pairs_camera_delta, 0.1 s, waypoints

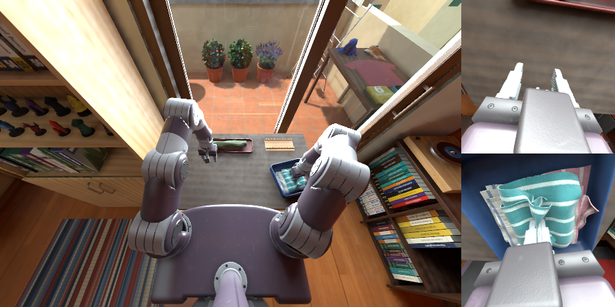R 379 149 915, 0 54 84, 97 -20 13, 4. L -123 32 915, 0 53 84, 100 7 -5, 55. Base. Head 0 57. Camera 894, 0 -54 -84

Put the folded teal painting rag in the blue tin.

R: position x=+4 y=-1 z=+1 grip=+16 | L: position x=-1 y=+0 z=+0 rotation rx=+0.0 ry=+0.1 rz=+0.4 | base forward=+0 left=-1 turn_left=+0.0 | head pan=-0.1 tilt=+0.0
